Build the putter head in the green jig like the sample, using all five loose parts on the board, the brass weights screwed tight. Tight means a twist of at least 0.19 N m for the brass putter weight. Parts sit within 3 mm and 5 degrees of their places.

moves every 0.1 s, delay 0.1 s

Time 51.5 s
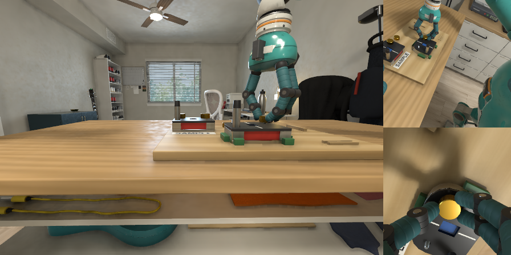C510 R538507328499600501539501408017t500483645i512516646m488518646e599448283 L444442291588546512527473408126t500575645i512426647m488426647e366483267

R500500500500555500500t500507498i500495499
R501500500500552501500t500506498i500496499
R500500500500533501500t500502500i500499500m500499500
R499500499500508500500t500499500i500501500m500501500
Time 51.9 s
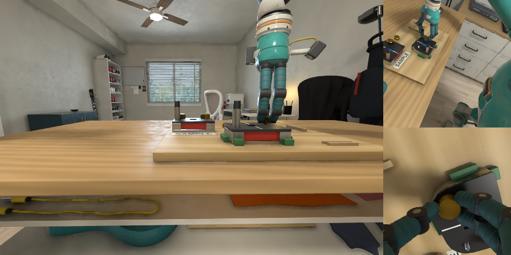C510 R539508328499600501455501411017t500483646i512516646m488518647e599445283 L444442291588546512527473408126t500575645i512426647m488426647e366483267

R499501500500479499500t500498500i500502500m500502500e499499500
R499501500500456499500t500497500i500504500m500504500
R499500500500447500500t500497500i500504500
R499500500500445500500
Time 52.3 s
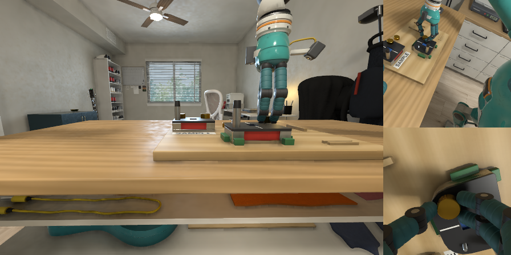C510 R538508328500600501483501402022t500481646i512519646m488520647e598445283 L444442291588546512527473408126t500575645i512426647m488426647e366483267

R500501500500444499500t500497500
R499500499500444499500t500498499e500503501
R499500499500445500500
R500500499500445500500
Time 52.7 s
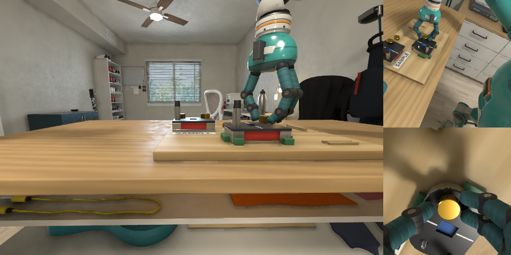C510 R538508328500600501562501421027t500477646i512521646m488522647e599448284 L444442291588546512527473408126t500575645i512426647m488426647e366483267

R500501500500445499500
R500500500500445499500
R500500499500444499500e500503501
R500500499500444500500
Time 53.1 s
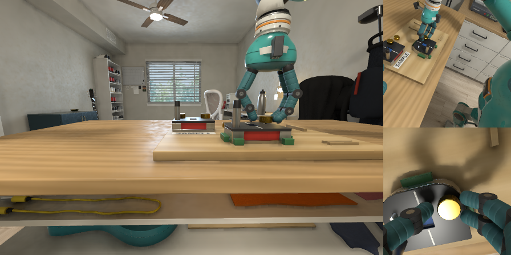C510 R538508328500600501600500492028t500477645i512521647m488522647e599451284 L444442291588546512527473408126t500575645i512426647m488426647e366483267

R500500499500445500500
R500501499500445499500
R500500500500445499500
R501500500499444500500t500503500i500496500m500495500e501503500
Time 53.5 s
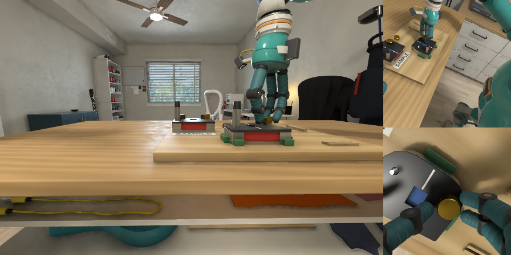C510 R538508327500600501565499576028t500477645i512521647m488522647e599455285 L444442291588546512527473408126t500575645i512426647m488426647e366483267

R501500500499445500500t500504500i500495500
R501500500500448499500t500504500m500495500
R500500500500467499500t500504500i500497500m500497500
R500500500500492500500t500504499i500497499m500496499
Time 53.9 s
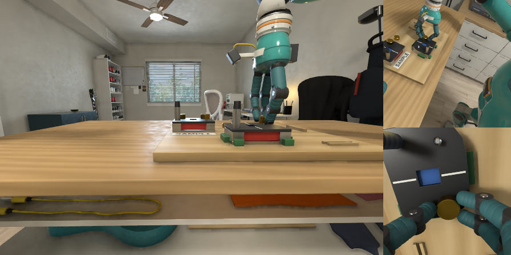C510 R538508327500600501500499600020t500480645i512517647m488518647e600456285 L444442291588546512527473408126t500575645i512426647m488426647e366483267

R500500500500521501500t500510496i500492497m500491497
R499500500500544501500t500514494i500488496m500488495
R499499500500554500500t500512495i500490497e499493499
R499499500500555500500m500489496
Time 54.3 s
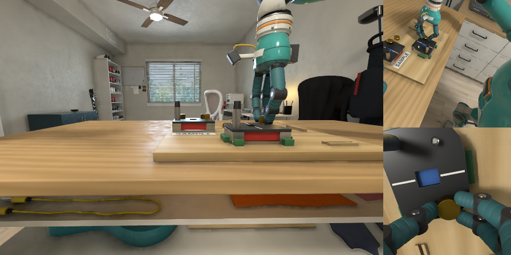C510 R538508327500600501523499597016t500483644i512515646m488516646e600456285 L444442291588546512527473408126t500575645i512426647m488426647e366483267

R499499500500555500500
R499499500500556501500t500511496m500490497
R499499501501556501500i500492497e500493498
R499499501500555500500t500510496
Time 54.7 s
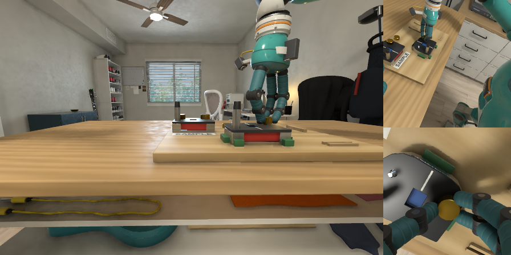C510 R538508327500600500588500548016t500483644i512515646m488516646e599454285 L444443291588546512527473408126t500575645i512426647m488426647e366483267

R500499500500555500500
R500499501500556500500t500509497m500491497e499491498
R500500501500556501500i500493498
R500499500500555501500m500492497
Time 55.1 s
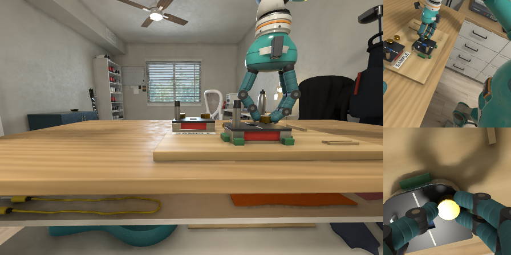C510 R538508328500600501595500468016t500483645i512515646m488516647e599450284 L444442291588546512527473408126t500575645i512426647m488426647e366483267

R500499500500556500500t500509497
R500499500500556500500t500508497
R500499500501555500500i500494497m500493497e499492498
R500499500501555500500i500494498m500493498
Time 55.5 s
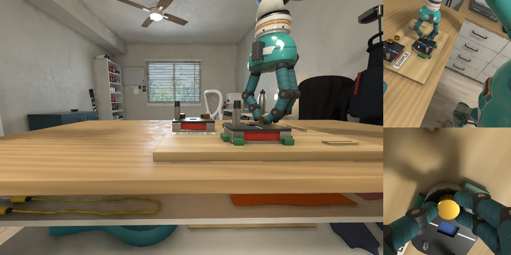C510 R538508328500600501529501404016t500482645i512515646m488516646e599447283 L444442291588546512527473408126t500575645i512426647m488426647e366483267

R500499500500555501500t500507497
R501500500500552501500t500506498i500496498m500495498e499491497
R500499500500533500500t500502499i500499499m500498499
R500499500500512500500t500499500i500501500m500501500
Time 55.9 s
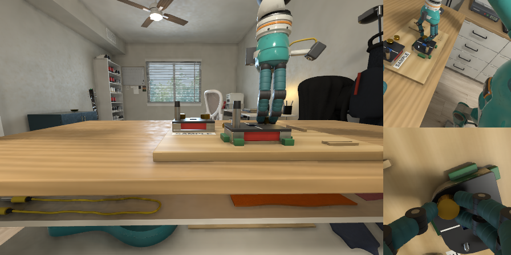C510 R538508328499600501460501408016t500482645i512515646m488516647e598445283 L444442291588546512527473408126t500575645i512426647m488426647e366483267

Rt500498500i500502500m500502500
Rt500497500i500503500m500503500
R500500500500500500500t500497500i500503500m500503500
Rt500498500
R500500500500496500500i500503500m500503500
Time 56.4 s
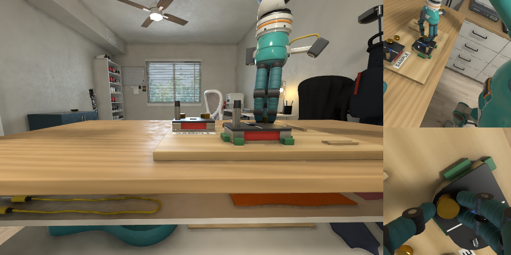C510 R538507328499600501451501413023t500479645i512519646m488519647e598444282 L444442291588546512527473408126t500575645i512426647m488426647e366483267

R500501500500477500500
R501501500500456499500t500499500
R501501500500447499500
R499501500500445499500
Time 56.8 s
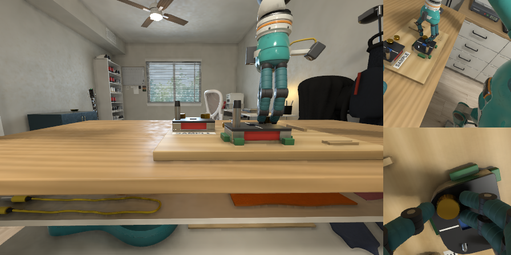C510 R539508328500600501483501402027t500478645i512521646m488521647e599445283 L444442291588546512527473408126t500575645i512426647m488426647e366483267

R499500500500444499500e500506502
R499500500500444500500
R499500500500445500500
R500500499500445499500e500503501
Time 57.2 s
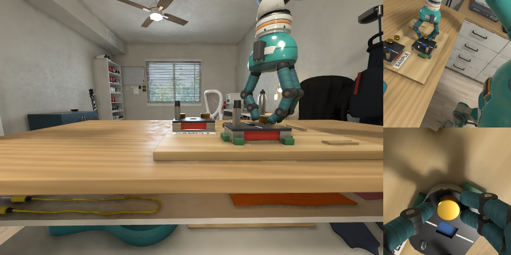C510 R538508328499600501561501421028t500477645i512522646m488522647e599449284 L444442291588546512527473408126t500575645i512426647m488426647e366483267

R500500499500444499500
R500500499500444499500
R500501499500445500500
R500500499500445500500
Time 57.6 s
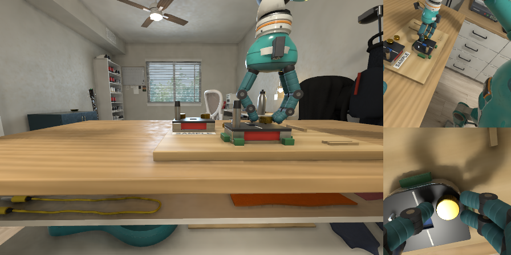C510 R538508328500600501600500492028t500477645i512522646m488522647e599451284 L444442291588546512527473408126t500575645i512426647m488426647e366483267

R500500500500445499500e501503500
R500500500500444499500
R500500500500444499500
R501500499500444499500t500503500i500497500m500496500
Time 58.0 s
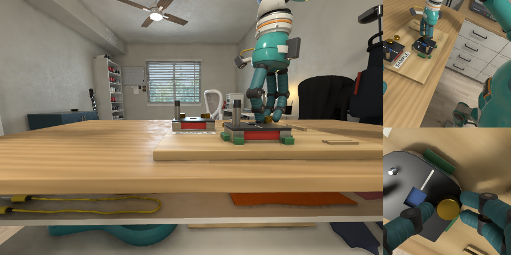C510 R538508327500600501565499576028t500477645i512522646m488522647e600454285 L444442291588546512527473408126t500575645i512426647m488426647e366483267

R501500499500445500500t500504500i500496500m500495500e501502500
R501500500500449500500t500504500m500495500
R501500500500468500500t500504501i500496501
R500501500500492500500t500504499i500497499m500496499
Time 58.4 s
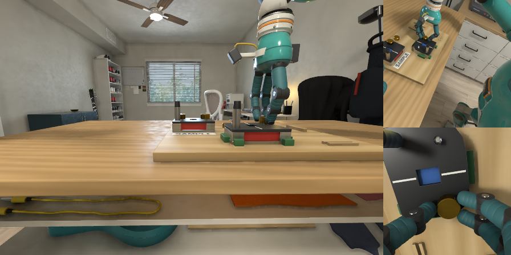C510 R538508327499600502500498600021t500480645i512518646m488518647e600455284 L444442291588546512527473408126t500575645i512426647m488426647e366483267

R500500500500521500500t500510496i500492497m500491497
R499500500500544500500t500514494i500489496m500488496
R499500500500554500500t500511495i500492497m500491496
R499499501500555501500t500511496i500491497m500491497e499493499
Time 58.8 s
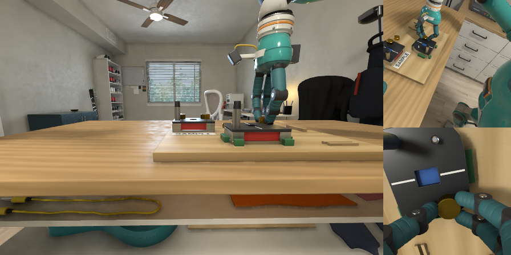C510 R538508327500600502523499597015t500483645i512516646m488515646e600455285 L444442291588546512527473408126t500575645i512426647m488426647e366483267

R499499501500555501500t500510496i500492497m500492497
R499499501500556501500i500492498
R500499501500556501500m500493498
R500499501500555501500i500493498e500493498
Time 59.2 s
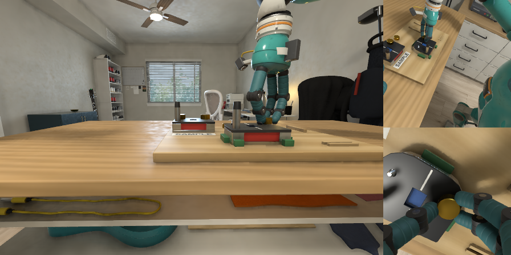C510 R538509327500600501587500548015t500483645i512516646m488515646e600453284 L444443291588546512527473408126t500575645i512426647m488426647e366483267

R500499501500556500500t500510497
R500499501500556500500t500509497
R501500501500555501500i500494498m500494498
R501500501500555501500t500508497i500495498e498492499
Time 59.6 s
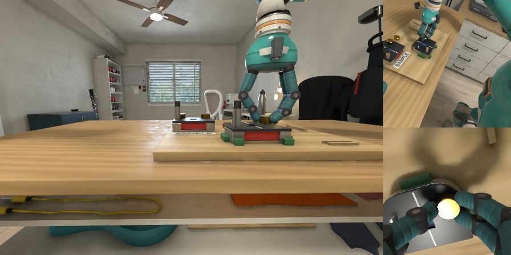C510 R538508328500600501595501468016t500483645i512516646m488515646e599451284 L444442291588546512527473408126t500575645i512426647m488426647e366483267

R501499501500556500500t500507497m500495498
R501499501500556500500
R501500500500556501500t500506498i500496499
R501499500500556501500t500507498
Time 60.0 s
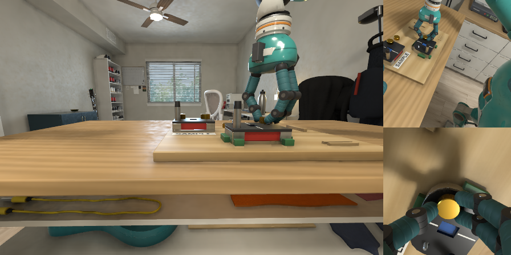C510 R538508328500600501540501408016t500483645i512516646m488515646e599448284 L444442291588546512527473408126t500575645i512426647m488426647e366483267

R501499500500556500500t500508497i500495498e498491498
R501500500500551500500t500506498i500496499m500496499
R501499499500532500500t500502499i500499499m500499499
R501499499500509500500t500499500i500501500m500501500
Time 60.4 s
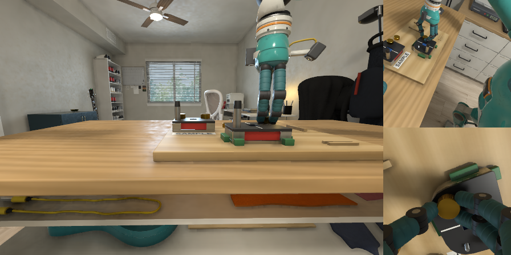C510 R539508328500600501460501408016t500482645i512516646m488515646e598445283 L444442291588546512527473408126t500575645i512426647m488426647e366483267

R500500500500480500500t500498500i500502500m500502500
R499500500500456500500t500497500i500503500m500503500
R499500500500446500500t500496500i500504500m500503500e501505501
R499500500500445499500t500497500
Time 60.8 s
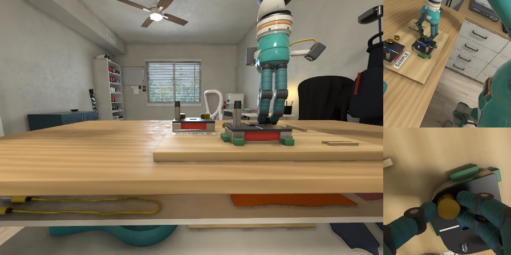C510 R539508328499600501482501402021t500480645i512519646m488518647e599446283 L444442291588546512527473408126t500575645i512426647m488426647e366483267

R499500500500445499500m500503500
R499500499500444499500
R500500499500444500500e501505501
R500500499500444500500m500501500
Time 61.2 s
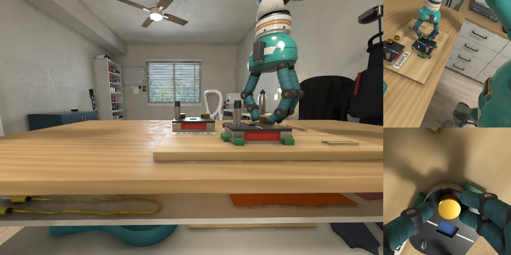C510 R538508328500600501561501421027t500477645i512522646m488521647e599449284 L444442291588546512527473408126t500575645i512426647m488426647e366483267

R500500500500445500500
R500501500500445499500
R500500499500445499500e500503501
R500500499500444499500
